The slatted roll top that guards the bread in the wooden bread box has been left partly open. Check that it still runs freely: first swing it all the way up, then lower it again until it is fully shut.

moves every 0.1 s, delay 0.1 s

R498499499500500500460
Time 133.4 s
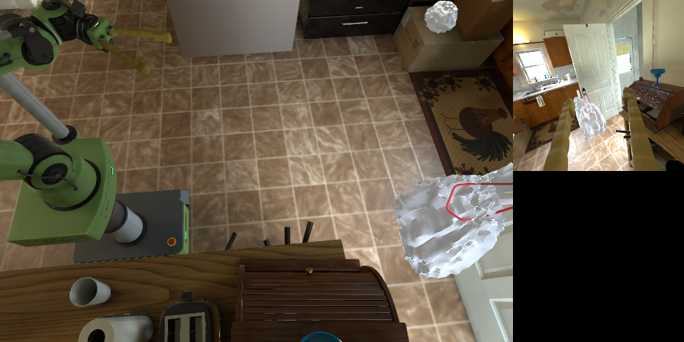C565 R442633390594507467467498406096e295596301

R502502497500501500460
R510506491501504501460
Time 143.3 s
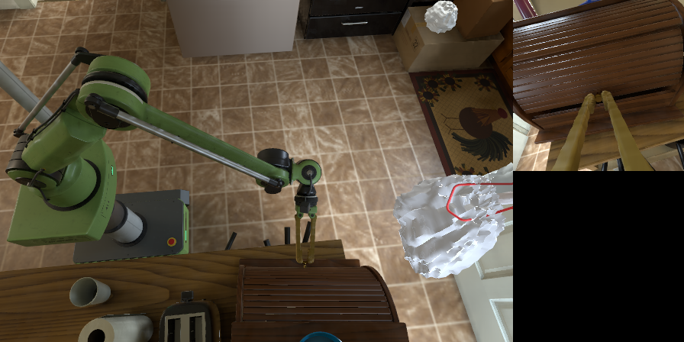C565 R538732285501544410400500499013e425621349

R500509498
hold
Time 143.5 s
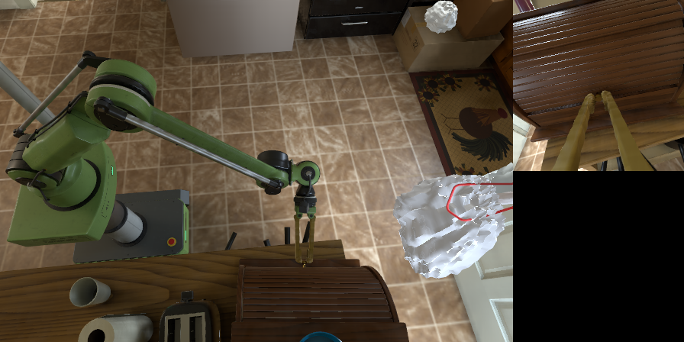C565 R538735286501543410400500499013e426623349

R500501497500500500500
hold
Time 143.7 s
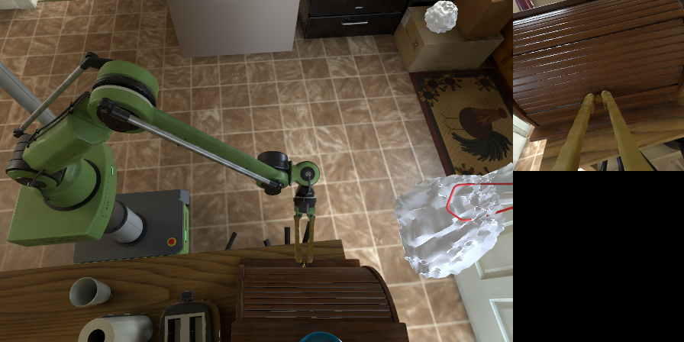C565 R538735286500542409400500499013e426623349

hold
R500501497500500500512
hold
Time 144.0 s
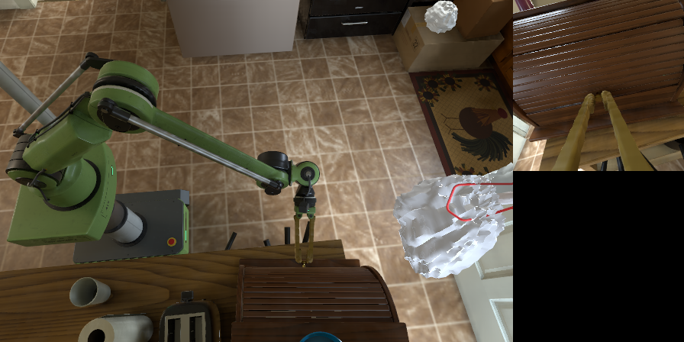C565 R538735286500542409400500499013e427623349

hold
hold
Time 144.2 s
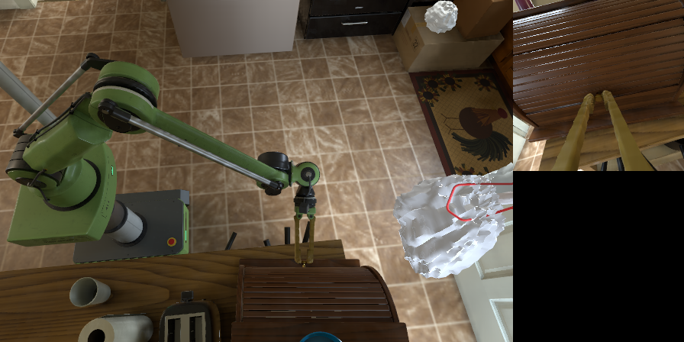C565 R538736285500542409400500500023e427623349

hold
hold
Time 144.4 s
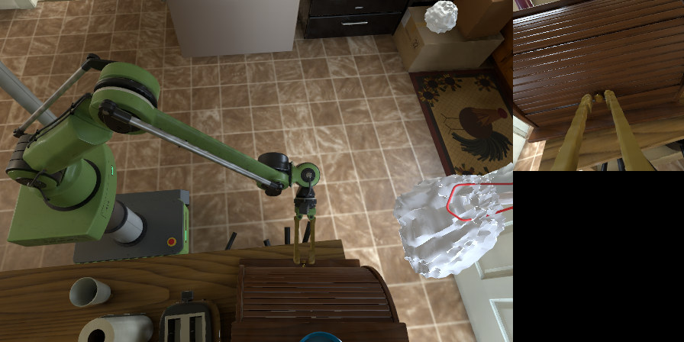C565 R538736285500542409400500499025e427623349

R499497503500500500540
R499494509500500500540
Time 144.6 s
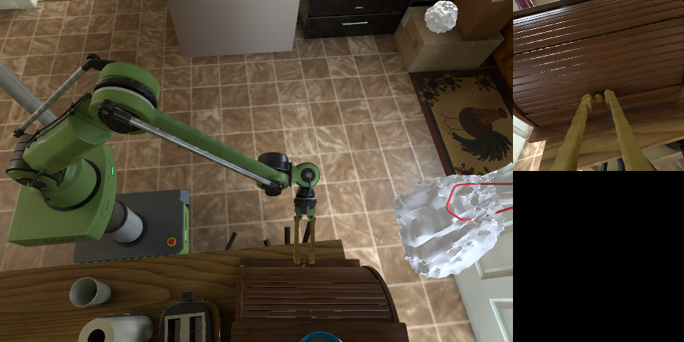C565 R538735285500542409400500499025e427623349

R499489516500500499540
R499485522500499499540
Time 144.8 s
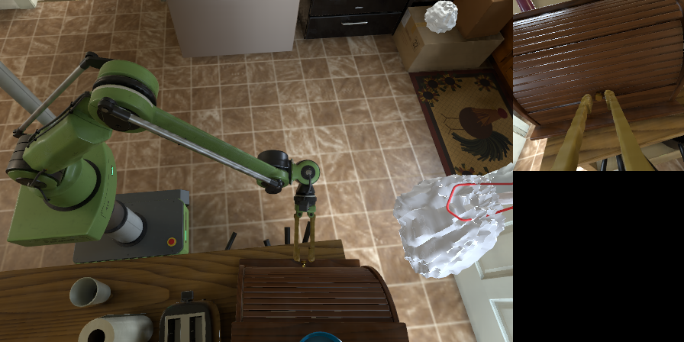C565 R538733289501542409400500499030e426622351

R499481527500500500540
R500479531500500500540
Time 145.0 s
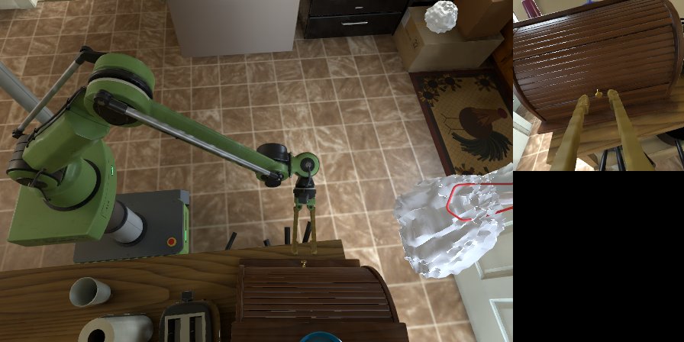C565 R538730295501542409400500499047e424620354

R500478533500500500540
R499477533500500500540
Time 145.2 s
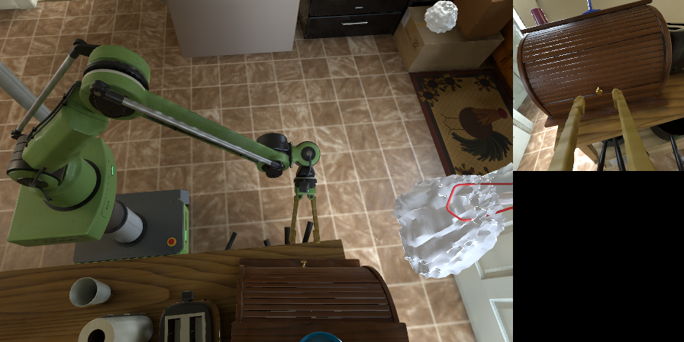C565 R538725302501543409400500499065e421617357

R499479531
R500481528
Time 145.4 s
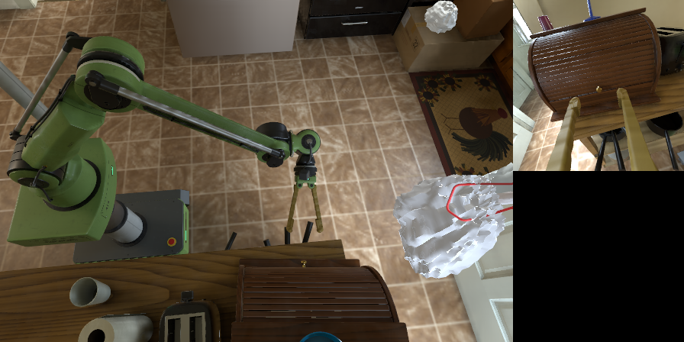C565 R538721309501543410400500499083e419615360

R500484522
R499488516
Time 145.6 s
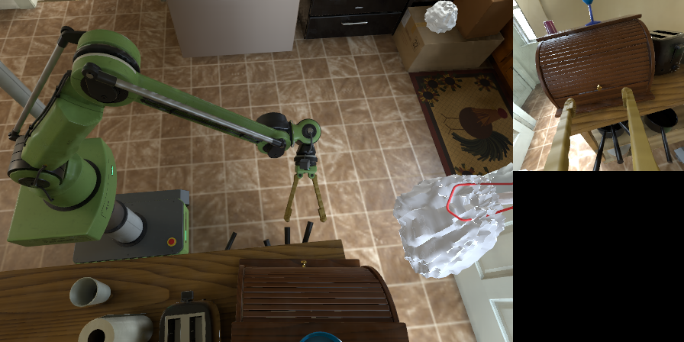C565 R538717314501543410400500499096e418614362

R499493510
hold
